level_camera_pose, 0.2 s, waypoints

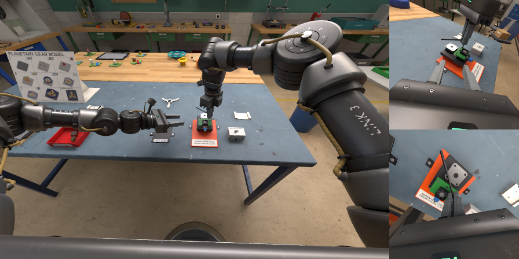R 75 425 487, 0 100 0, 65 0 76, 3. L -72 421 447, 84 34 41, 44 0 -90, 42. Base. Head 1 48. Camera 522, 0 74 68, 100 0 0
R519606372500600500565500576003 L482605362584534541544500410042 B500500500 E500500

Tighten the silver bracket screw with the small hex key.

R519606372500600500595500532000
